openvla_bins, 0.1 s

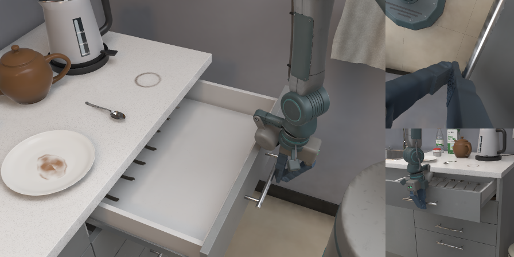R 225 121 1046, -4 70 72, -90 -33 28, 0. Camera 1573, -2 -75 -66

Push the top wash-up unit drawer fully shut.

123 127 130 129 127 129 0
